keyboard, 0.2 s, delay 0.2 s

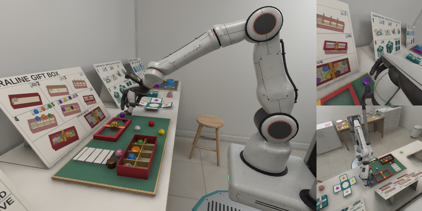R -175 322 782, -35 93 -13, -44 -4 90, 23, tips 23 35 155, 24 97 156, 9 62 105, -14 57 94, -30 56 84. Base. Camera 358, 1 33 94, 100 -3 0

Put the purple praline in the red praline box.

> a3 f8 s1
